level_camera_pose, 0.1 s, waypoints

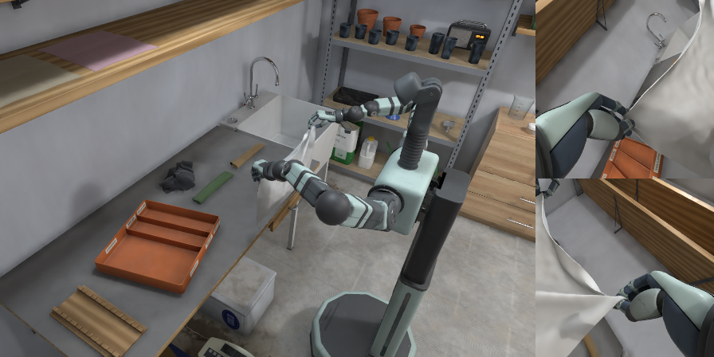R 220 857 1452, -65 76 2, -76 -65 2, 0, tips 14 39 102, 19 46 104, 5 42 105, -10 40 102. L -1 865 1092, -18 94 27, 51 33 -79, 0, tips 15 -41 102, 20 -49 106, 4 -34 102, -10 -38 102. Base. Camera 2039, 2 62 78, 100 -3 0
R555714613435576502424435502000t500500500i500500500m500500500r500500500 L500716523482594527551533421000t500500500i500500500m500500500r500500500 B500500500

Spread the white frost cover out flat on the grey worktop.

R555714613435576503424435503000t503526482i497485492m500488493r500501500 L500716523482594528552533421000t503474482i496523489m501505497 B500499500
